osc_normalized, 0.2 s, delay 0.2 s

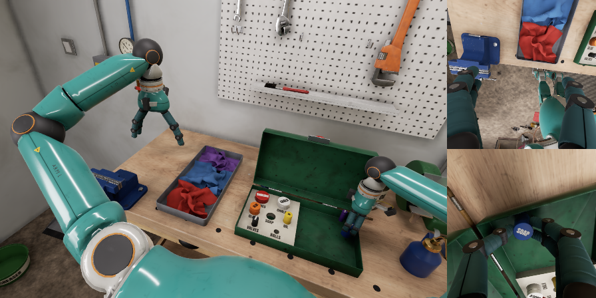R 499 -277 52, 0 0 -100, -95 31 0, 23, tips 0 -20 145, 12 20 147, -12 21 147. L 416 357 297, 0 0 -100, 0 -100 0, 126, tips 0 75 145, 12 -74 147, -12 -74 147. Base. Camera -119 7 665, 81 22 -55, 29 -96 5

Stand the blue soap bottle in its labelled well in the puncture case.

[-0.001, 0.000, 0.017, 0.000, 0.000, 0.000, 0.87, 0.000, 0.000, 0.000, 0.000, 0.000, 0.000, 0.000, -0.009, -0.005, 0.000, 0.000, 0.000, 0.000, 0.000, 0.000, -1.00, 0.000, 0.000, 0.000, 0.000, 0.000, 0.000, 0.000, 0.000, 0.000, 0.000, 0.000, 0.000]
